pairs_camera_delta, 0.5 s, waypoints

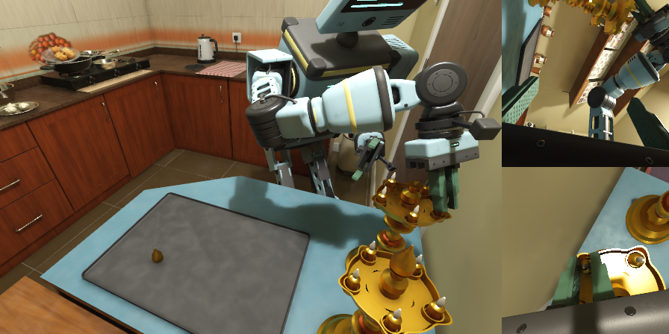R 350 65 460, 17 98 12, -95 20 -24, 14. L 367 -16 830, -56 28 -78, 24 -85 -47, 110. Base. Camera 578, -1 -83 -56

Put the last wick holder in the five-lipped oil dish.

R: position x=+0 y=+8 z=+5 grip=-14 | base forward=+0 left=+0 turn_left=+0.0
